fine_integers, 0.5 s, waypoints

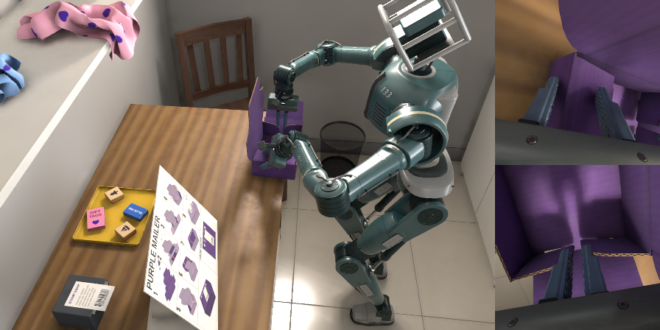R 446 -131 891, 2 12 -99, 100 -4 2, 13. L 490 77 893, 52 -38 -76, -5 -91 42, 46. Base. Camera 374 1310 2009, 11 -73 -68, -99 -12 -2
44575,-13068,89110,-22116,-21274,-1531,1308,49036,7710,89274,26032,919,7498,4554,0,0,0

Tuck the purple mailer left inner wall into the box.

44340,-13384,87613,-22165,-21108,-1131,1699,48990,7436,85716,29625,-567,8482,3082,-17,0,-2
